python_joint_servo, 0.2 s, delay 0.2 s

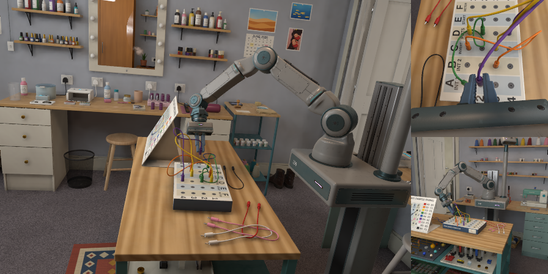R joints 46 56 17 82 17 68 -135, 537 -209 931, -2 61 -79, 100 4 0, 11. Torso joints 589. Base. Camera 774 1093 1393, -18 -94 -29, -98 16 9
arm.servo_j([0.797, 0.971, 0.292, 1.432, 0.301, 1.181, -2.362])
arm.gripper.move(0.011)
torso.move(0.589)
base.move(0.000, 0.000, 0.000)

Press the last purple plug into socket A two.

arm.servo_j([0.791, 1.024, 0.292, 1.431, 0.298, 1.139, -2.374])
arm.gripper.move(0.009)
